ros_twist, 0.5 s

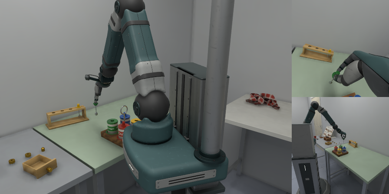R 191 -526 196, 27 -11 -96, -13 -99 8, 3, tips 15 33 124, 16 58 125, 6 44 67. Base. Camera 296 724 614, -27 -91 -31, -96 29 0

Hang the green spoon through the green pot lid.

twist: {linear: {x: -0.124, y: 0.100, z: -0.006}, angular: {x: 0.00, y: 0.00, z: -0.22}}
gripper: {position: 0.000}
thumb: {thumb_x: 0.000, thumb_y: 0.000, thumb_z: 0.000}
index: {index_x: 0.000, index_y: 0.000, index_z: 0.000}
middle: {middle_x: 0.000, middle_y: 0.000, middle_z: 0.000}
cmd_vel: {linear: {x: 0.000, y: 0.000}, angular: {z: 0.000}}
